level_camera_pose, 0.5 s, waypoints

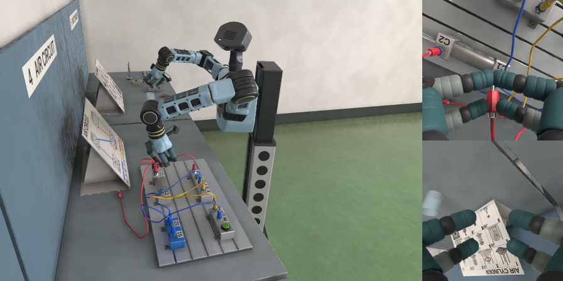R -321 543 1744, -43 87 24, -49 0 -87, 29, tips 19 -23 109, 19 23 109, -19 23 109, -19 -23 109. L -145 599 976, 15 98 14, 67 1 -74, 0, tips 19 5 107, 19 -5 106, -19 -11 107, -19 11 107. Base. Camera 1586, 2 45 89, 100 -4 0
R420636686457587524451500413029t500500500i500500500m500500500r500500500 L464650494515598514567501426000t500500500i500500500m500500500r500500500 B500500500

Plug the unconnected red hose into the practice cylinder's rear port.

R420636686456587524451500413029 L464652490492600497540500408000t500493495i500510491m500512491r500488491
